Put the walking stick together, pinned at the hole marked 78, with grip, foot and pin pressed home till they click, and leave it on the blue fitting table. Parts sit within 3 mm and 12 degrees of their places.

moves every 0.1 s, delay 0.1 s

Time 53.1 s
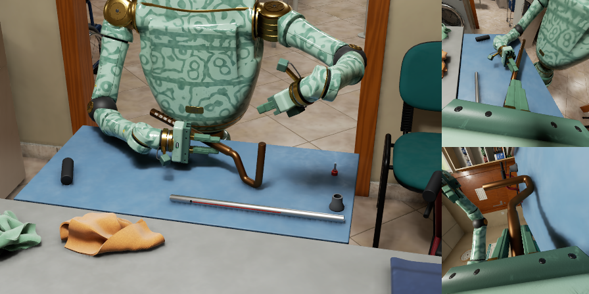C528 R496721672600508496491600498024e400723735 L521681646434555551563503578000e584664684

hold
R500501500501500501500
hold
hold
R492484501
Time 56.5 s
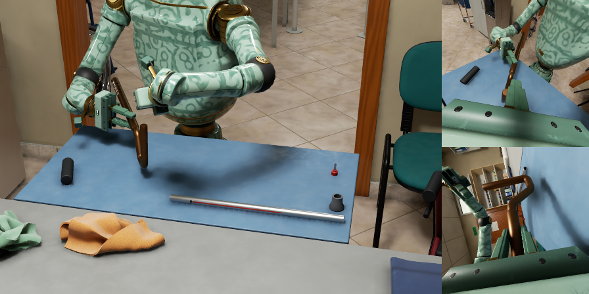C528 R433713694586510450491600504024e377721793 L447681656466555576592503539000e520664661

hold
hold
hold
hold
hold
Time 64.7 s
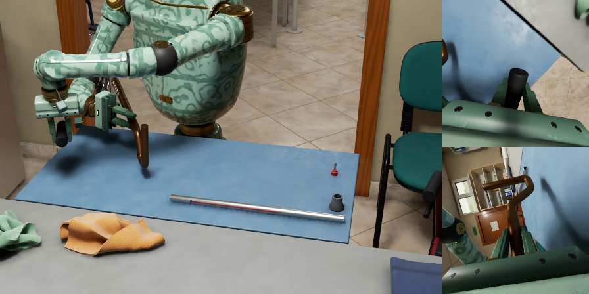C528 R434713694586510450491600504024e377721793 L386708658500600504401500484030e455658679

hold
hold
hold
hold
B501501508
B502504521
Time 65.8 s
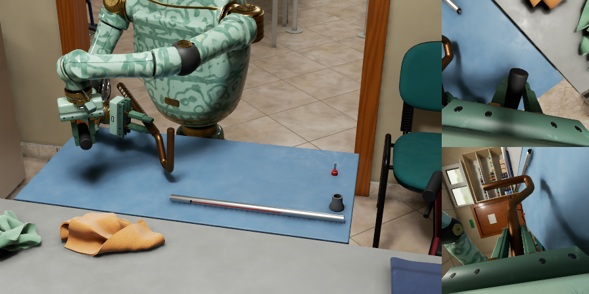C528 R450713685592510463491600503024e380721775 L408705643499600504405500470030e474657673

B506515575
B506515572
B505514567
B504512558
B504509547
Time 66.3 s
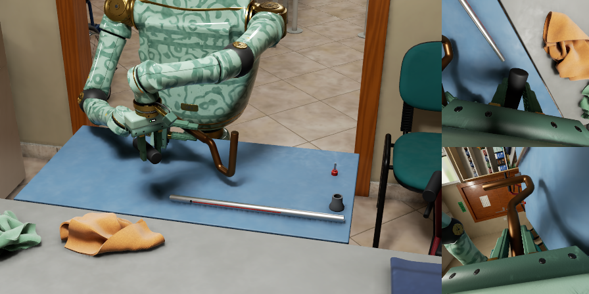C528 R484713676599510488490600500024e393721745 L454705624498600504416500446030e509657670

B503507533
B502504519
hold
hold
hold
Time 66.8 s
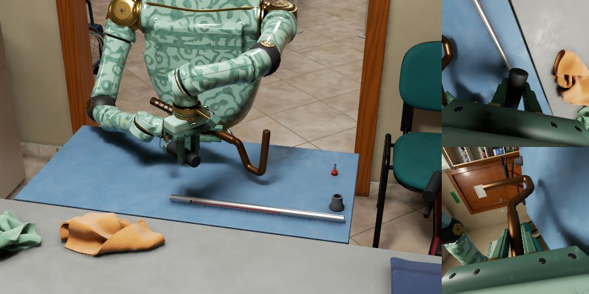C528 R498713675600510499490600499024e400721733 L474705620497600504422500438030e524657672

hold
hold
hold
hold
hold
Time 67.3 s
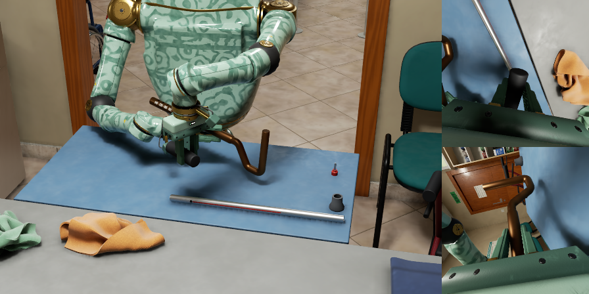C528 R497713675600510499490600499024e400721733 L474705620498600503422500438030e523657672

R497500500 L500496501
R482507499500501500500 L500483501
R468515497500502500500 L501468501499501500500
R468519497 L503461502496504502500
R479519499499501499500 L506464503492508504500
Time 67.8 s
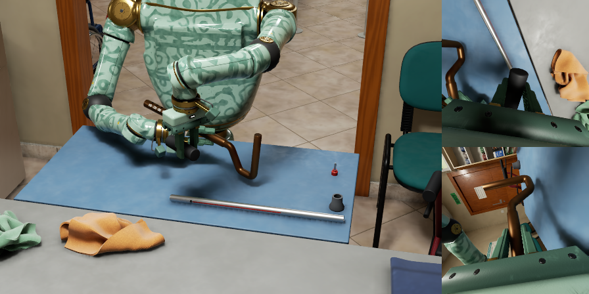C528 R490716674599510497490599500024e396721736 L474698620498600503421500438030e524653672

R491512499 L509475503490510506500
R498504500500501500500 L510486504488512507500
L509491505487513508500
L510491505487513508500
L510491504488513507500
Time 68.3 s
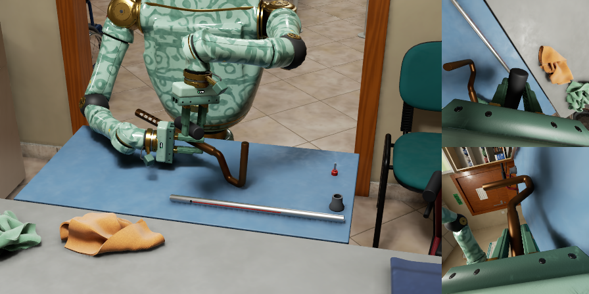C528 R485721673600508496491600499024e394721739 L478686622486598484412480456030e543652670

L509491504488512507500
L508491505487512507500
L509491505487513507500
L509491505487513507500
L509491505487513507500
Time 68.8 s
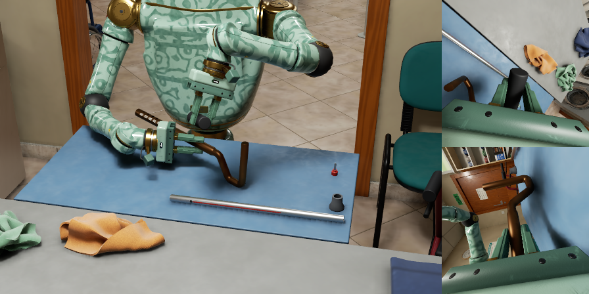C528 R485721673600509496491600499024e394721739 L483681624469589466409462484030e561658673

L509490506487513507500e526519511
L509489506487513508500e525519512
L509490506487512508500
L509490506487512507500
L509490506487513507500
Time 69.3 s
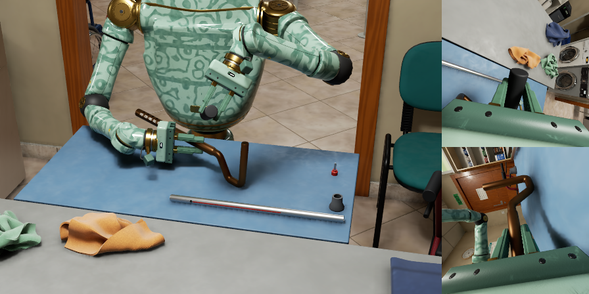C528 R485721673600509496491600499024e393722739 L488676627449573455414451516030e575667679

L509490507487513507500
L509491507487513508500
L508493507487513508500
L509495507487513507500
L509497508487513507500
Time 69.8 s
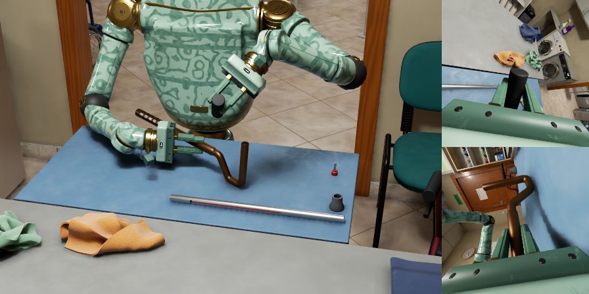C528 R485721673600509496491600499024e393722739 L492672630430554453428449547030e587675689

L509499508487513508500
L509501508487512508500
L510503508487512507500
L510504509487513507500
L510505509487513507500
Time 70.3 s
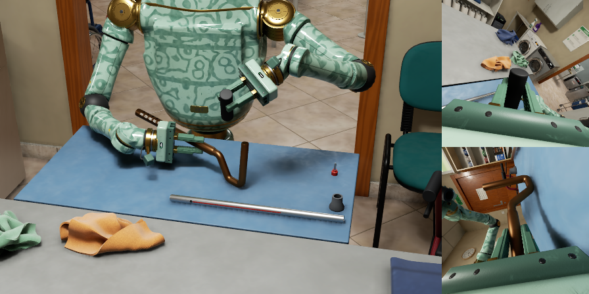C528 R485721673600509496491600499024e393722739 L497672635415534460448457574030e595681700

L510507509487513508500
L510507509487513508500
L510507510487513507500
L510507510486513507500
L510507510486513507500
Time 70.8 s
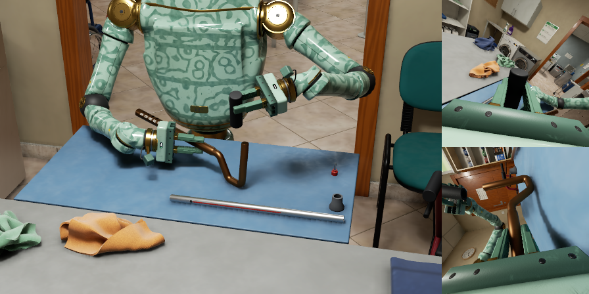C528 R485721673600509496491600499024e393722739 L503675639404514475472472592030e597690708

L510507510487513507500
L510507510487513507500
L508506509489511506500
L506505508491509505500
L503502505495506503500
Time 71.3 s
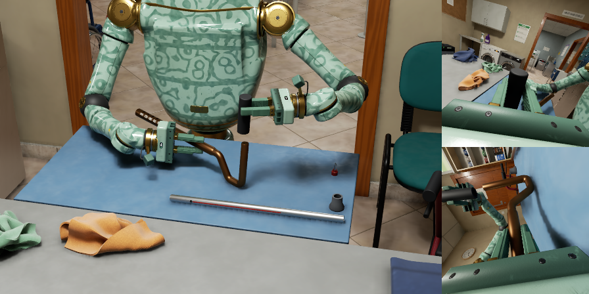C528 R485721673600509496491600499024e393722739 L509679644400499495495493600030e593698711

hold
hold
R500501500 L500504499499500499500
R500503500 L501509497
L501511495498500499500
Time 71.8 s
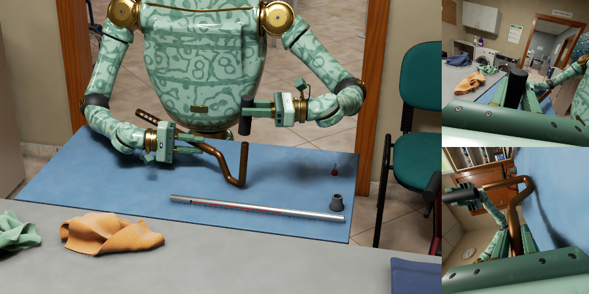C528 R485721673600509496491600498024e393722739 L509681645400497500500498600030e592699710

L501510495498500498500
L500506498
hold
L500500500
hold
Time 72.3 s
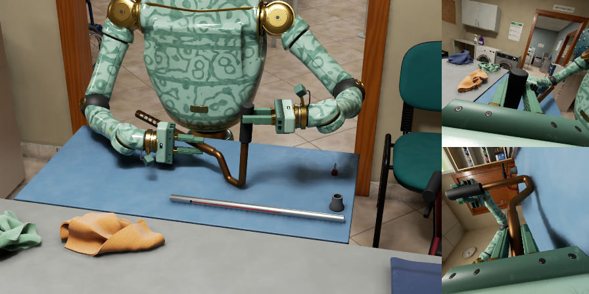C528 R484722673600508496492600498024e394722739 L510685643400499500500500600030e591700710

L500500500
L500503500
L499507499
L499509499
L499509500
hold
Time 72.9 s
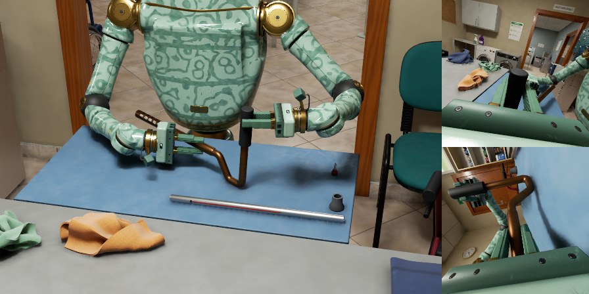C528 R484722673600508496492600498024e394722739 L509688643400499500500500600030e590700710

hold
L500500500
hold
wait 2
L500511501
L499524501
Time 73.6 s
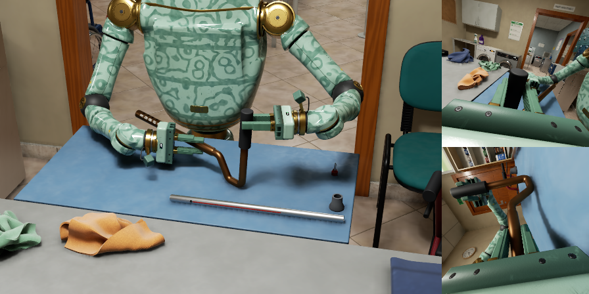C528 R484722673600508496492600498024e394722739 L509689643400499500500500600030e590701710

L498534500
L498538500
L498539501
L498535501
L499527500
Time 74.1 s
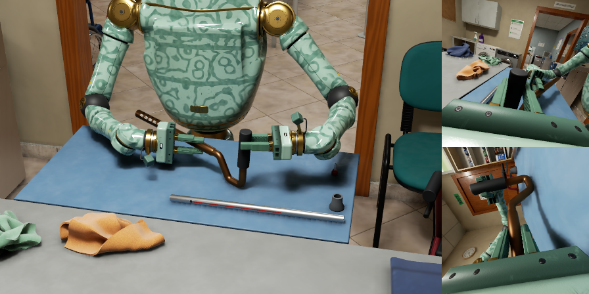C528 R485722673600508496492600498024e394722739 L508706643400498500500500600030e586706712

L499519500
L499517500
L498519500
hold
L499516500
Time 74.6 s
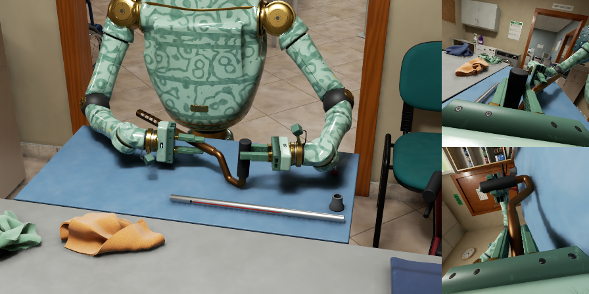C528 R485722673600508495492600498024e394722739 L508712643400496500500501600030e584708712

hold
hold
L500510499
L500504499
L500499499
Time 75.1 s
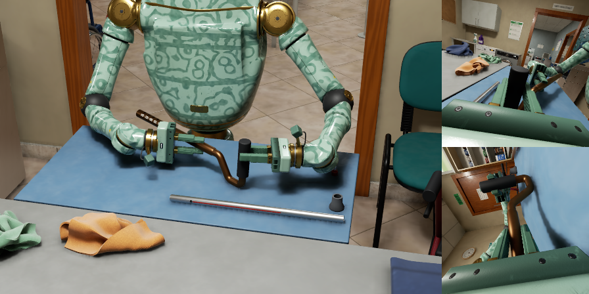C528 R485722673600508495492600498024e394722739 L508713643400496500500501600030e583709712

L501494500
L501493500
L501494501
hold
hold
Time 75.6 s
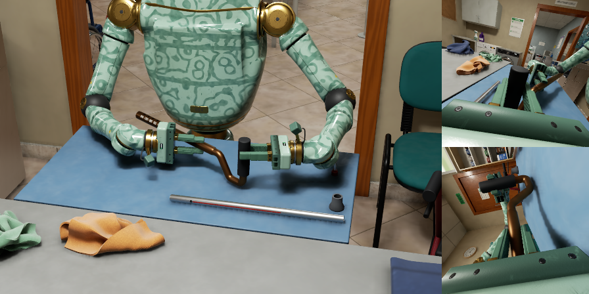C528 R485721673600506496494600498024e394722739 L508711643400499500500501600030e585708712

L501498500501500500530
hold
hold
hold
L502500500
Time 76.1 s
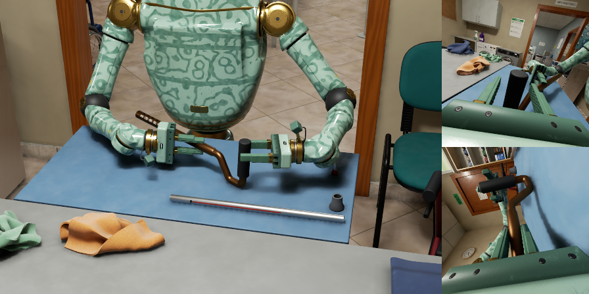C528 R485722673600508496492600498024e394722739 L508711643400499500500501600060e585707712

L514496500
L528493500
L535498499
L534505497500501498490
L524507489499503492500
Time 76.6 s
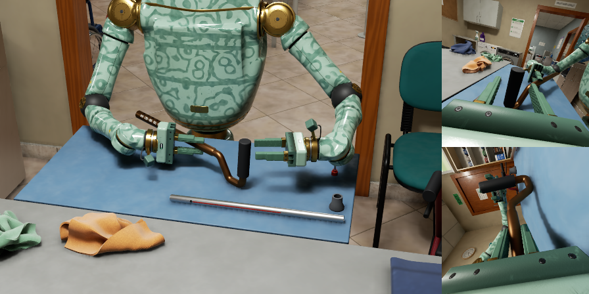C528 R485722673600508496492600498024e394722739 L520710643400499500500500600060e590704714

R500500500500500502500 L514505481498504486500
R503496496496501504500 L510503476498504483500
R507492492491503505500 L510503476498505482500
R512491489487503507500 L511502476497505482500
R514494488484502508500 L511502477497504482500
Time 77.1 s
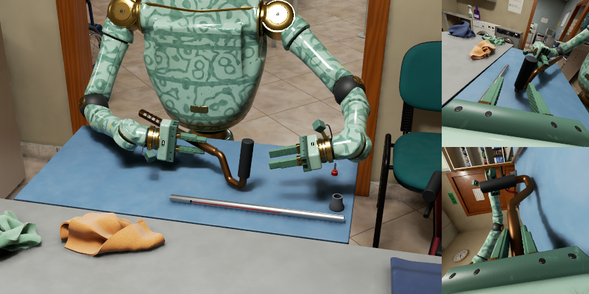C528 R487721671599514492485598490024e393721737 L528712632404525507508502600050e589694702

R514499487483501509500 L511501477497504482500
R514505487483500509500 L512501476498504482500
R514507487484499510500 L512501476498504482500
R514506488484498510500 L511501477497504482500
R513505488483497510500 L510500480497504484500
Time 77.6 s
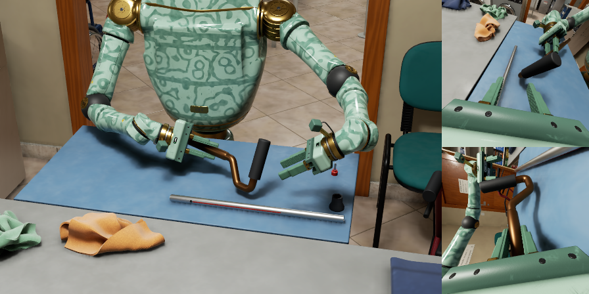C528 R495722664595528486469587462024e397718729 L534713620417554513516501599050e581680687

R514504488483497510500 L508500484498503488500
R513503488484496510500 L504500492499501493500
R514502489485494510500 L501500498
R513501489485493510500
R513500490486493509500
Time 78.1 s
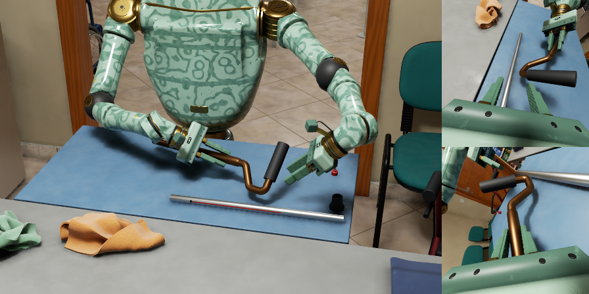C528 R502725657590540484460565436024e402712720 L537713614426566514519501598050e572671679

R512501490486492509500
R512501490486491509500
R512502490486491508500 L500499500
R511503491486491507500
R511503492486490507500
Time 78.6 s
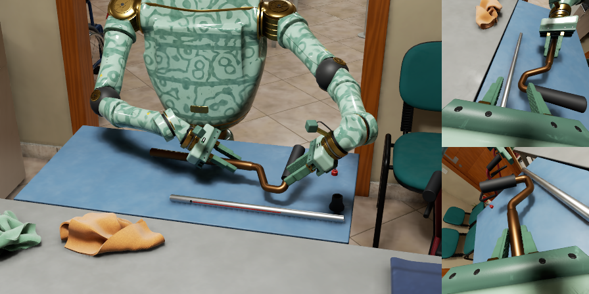C528 R509727652585551487464539415024e408704710 L537713614426566514519501598050e572671679

R511504492486489507500
R511505492487488507500
R510505492487488506500
R510505492487488506500
R510507493487488506500
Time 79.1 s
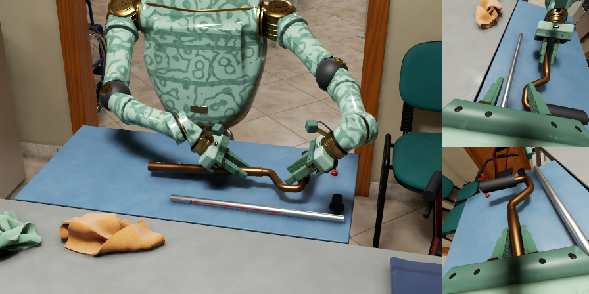C528 R514730647580559492481513403024e417697703 L537713614426566514519501598050e571671679

R509511494489490505500
R507515495491493503500
R504515497495496502500
R501513500
R500507501
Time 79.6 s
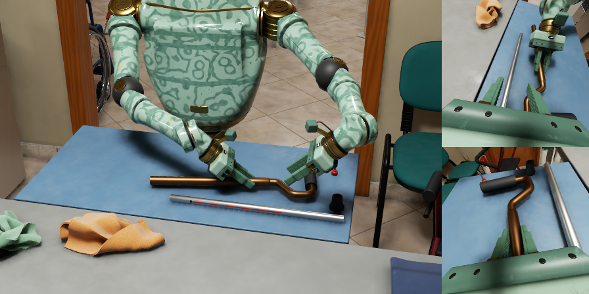C528 R518737644576564494495497400024e427693701 L537713614426566514519501598050e571671679

R500502501499500499500
hold
R500499501500500499500
hold
R500499500500500500521
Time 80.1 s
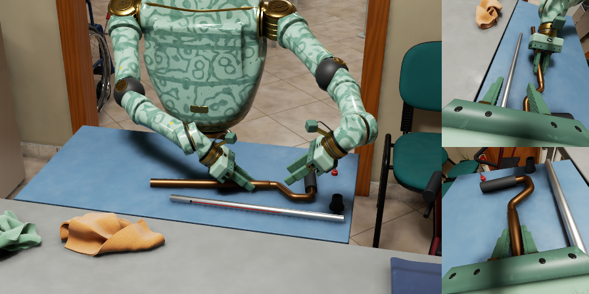C528 R518739644576564494495496400024e428694702 L537713614426566514519501598050e571671679

hold
hold
hold
R498497501 L499501501
R491485501 L494511500500501498500
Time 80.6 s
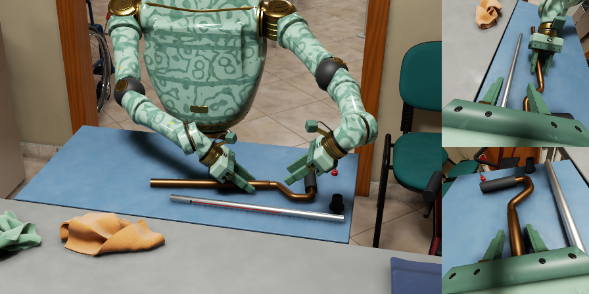C528 R518738644576564494495496400045e428694702 L537713614426566514519501598050e571671679

R483471502 L489521498499502495500
R479458503e469491496 L486527497499502494500
R482452506 L487526498499501495500
R493455508 L492515499
R502465509 L498505500
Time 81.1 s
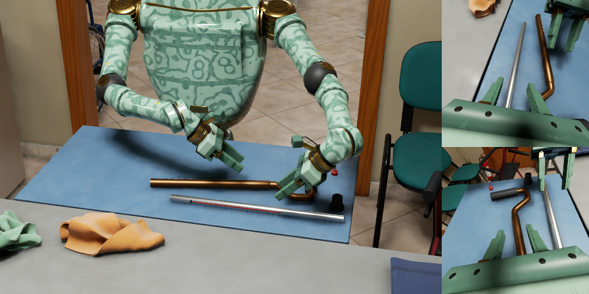C528 R510720646576564493495496400045e416690700 L531725613432571515522500598050e564674676

R504480506 L501500500500500499500
hold
hold
hold
R501499501
hold
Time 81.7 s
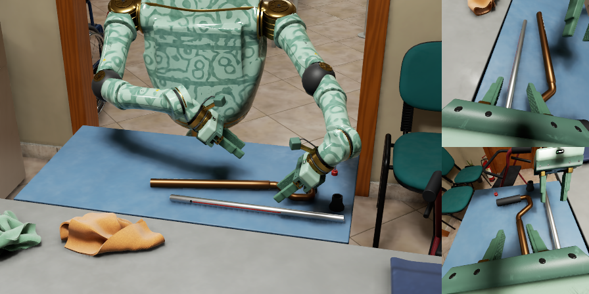C528 R511713648576564494495497400045e414686698 L531725613433572515522499598050e562674676

R501499501
hold
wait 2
L493509501
L485520502499501500500
L481526504
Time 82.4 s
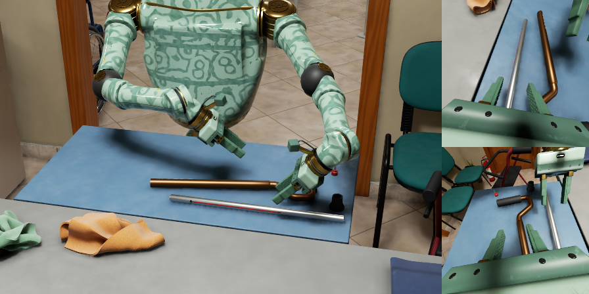C528 R511713648576564494495496400045e414686698 L529728613432572516522500598050e561674676

L481525504500501500500
L485520504
L489513503
L495507502
hold
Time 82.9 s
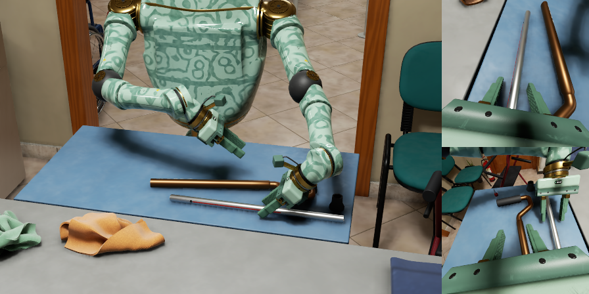C528 R511713648576564494495497400045e414686698 L521739615433572516523500597050e553679675

hold
hold
L500499500500500500460
L500499500500500500460
L500499500500500500460
hold
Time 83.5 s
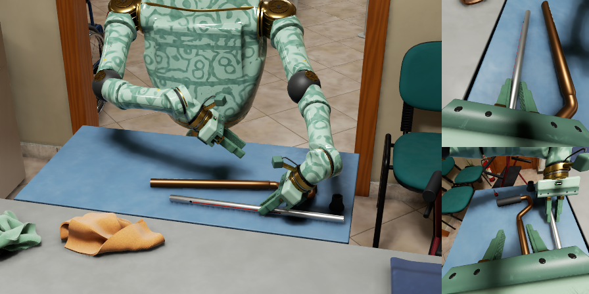C528 R511713648576564494495497400045e414686698 L521739615433572516523500597018e552679675

hold
hold
L500491500
L500476500
L503463501499499504500
L507457503499497509500
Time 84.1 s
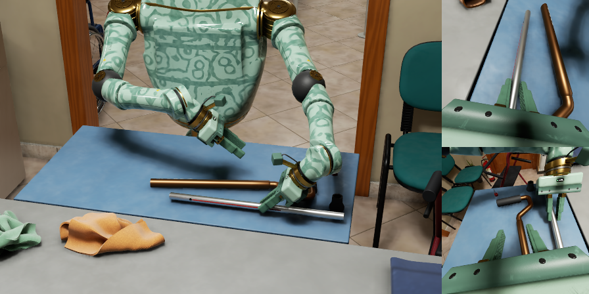C528 R511713648576564494495497400045e414686698 L521735614433573516523500597018e558679676

L511459503499495514500
L514465502499494517500
R507499503500502498540 L515470502498494518500
R518499508500505497540 L516470502498494518500
R529498514500508495540 L516471502498494517500e517509513
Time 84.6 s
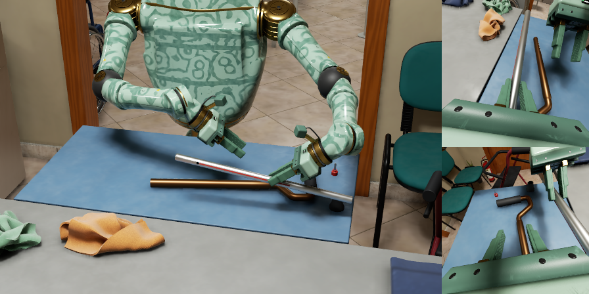C528 R512713648577564493494497400047e414687698 L527715615417555507514508599018e575680683

R536498517500510494512 L516472502498494517500
R540498518500511493500 L516473502498494518500
R541498518499511493500e524520510 L516474502498494518500
R537498517499510494500e525519511 L517474501498494518500
R530498514500509495500 L517475501499494517500
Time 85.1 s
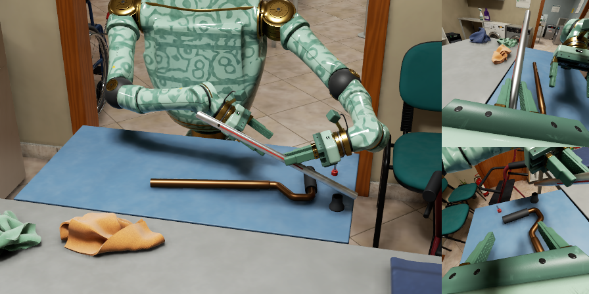C528 R531712657581555480477498403090e423695702 L536701616403526495499514599018e584685691

R520498509500506496500 L517476502498494517500
R509499505500503498500 L517477502498494517500
L518478502498494518500
L518479502498494518500
L518481502498494517500
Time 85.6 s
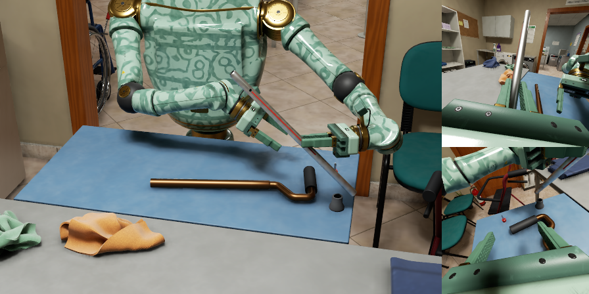C528 R540712662582550472468500405090e430699705 L546688617402494484483515597018e588690697

L519482501498494517500
L519484502498494517500
L519485502498493517500
L519486502498493518500
L520486502498494518500
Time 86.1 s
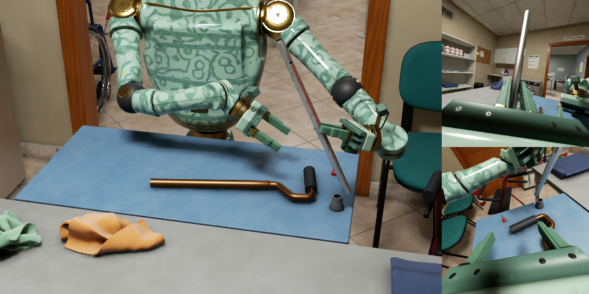C528 R540712662582550472468500405090e430699705 L556679618411463474467511594018e588696703

L520487502498494517500
L520487502498494517500
L519488502498494516500
L516491502499495513500
L510494502499497509500
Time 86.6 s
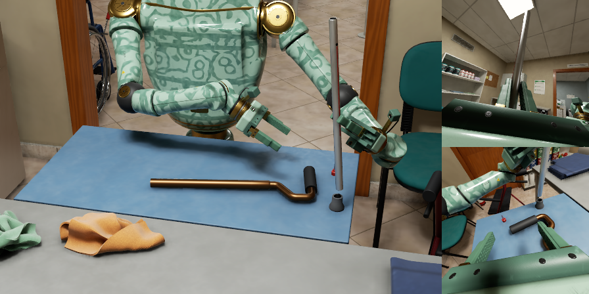C528 R540712662582550472468500405090e430699705 L567673619430436467455503589018e585703707

hold
L500498501
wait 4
R499500500
hold
hold
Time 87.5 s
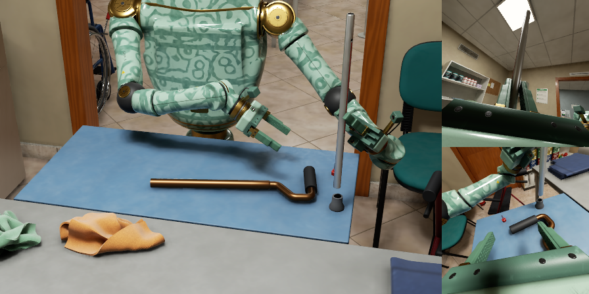C528 R540712662582550472468500405090e429699705 L570672619436431466452500588018e584705707

hold
L501504501500500501500
L502509501
L503511500499500501500
L503510500
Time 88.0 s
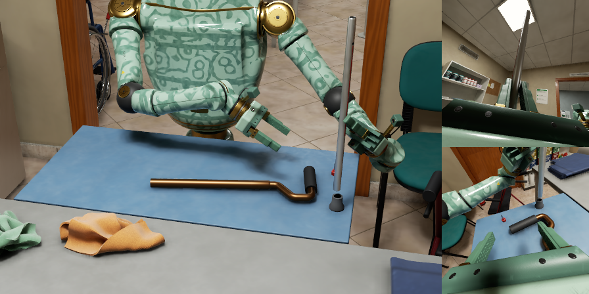C528 R540712661582550472468500405090e429699705 L571675619437430466452500588018e583705707

hold
L500501501
hold
hold
L500503501
L501506501
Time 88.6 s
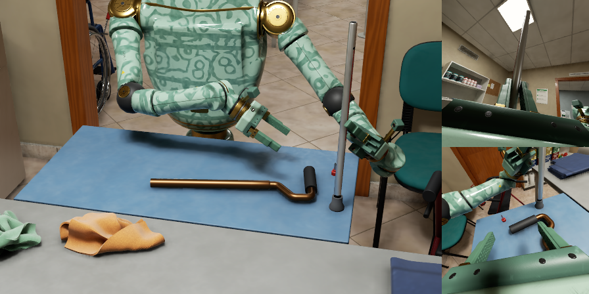C528 R540712661582550472468500405090e429699705 L571677619437430466452500588018e582705706

L500507501
L500505500
L500503500
hold
L499499501
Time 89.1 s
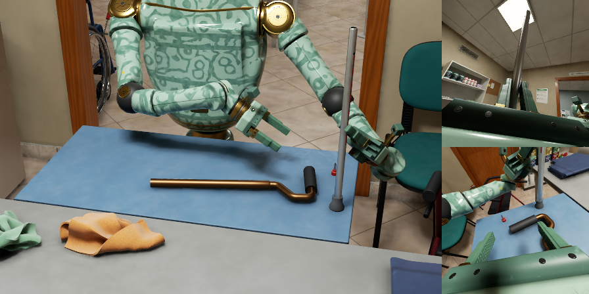C528 R540712661582550472468500405090e429699705 L572680619437430466452500588018e582704705

hold
hold
R494492501499498495500 L500504501
R487485502499497490500 L500509501
R482480502499495487500 L499512500
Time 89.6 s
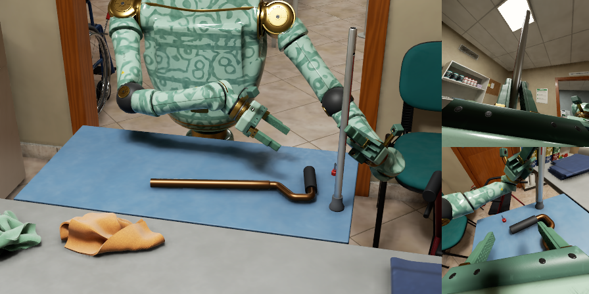C528 R539711662584548473469500405090e428700706 L572681619437430466452500588018e582704705

R481477502498494485500 L499513500
R480475502498494484500 L500513500
R480476503498494484500 L499514500
R483480502498495486500 L499517500
R487485500499496489500 L500518499
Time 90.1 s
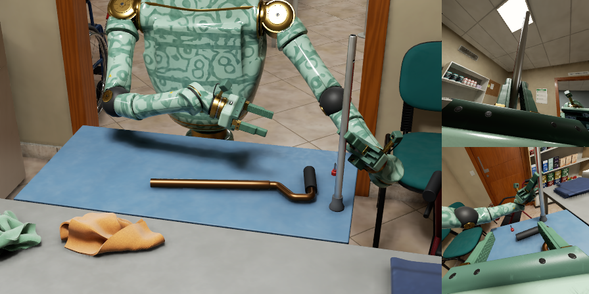C528 R529699663595524481479505402090e416705709 L571685620438428468452501588018e579703701

R494492499500498494500 L500518499
hold
hold
L500515500
hold
R502501497
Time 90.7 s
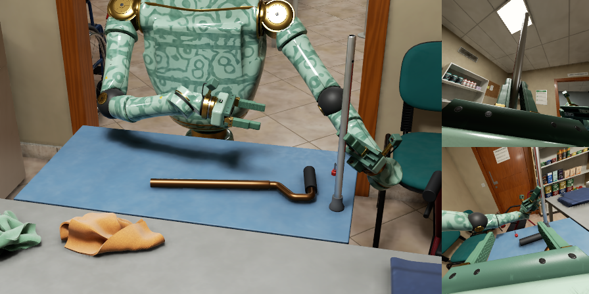C528 R525695663598514484483507402090e414707711 L571686619439427468452501588018e578702699

R503502496500499500500
hold
hold
hold
R495493499500498495470 L500502500
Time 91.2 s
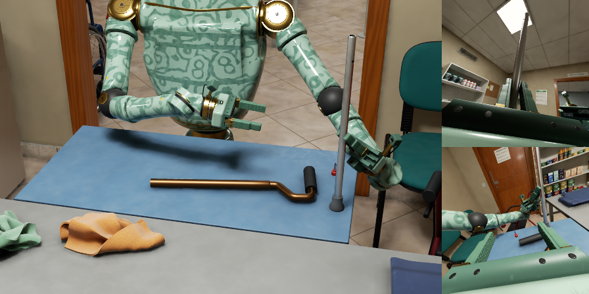C528 R526695663598514485484507401090e414707711 L571686619439427468452501588018e578702699

R487485500499496490500 L498489501
R481479502498495486500 L491475508502503498500
R477474505498494483500 L480465518500506500500
R475473505498494482500 L467472526499509501500
R475474503498494482500 L459482530499512501500
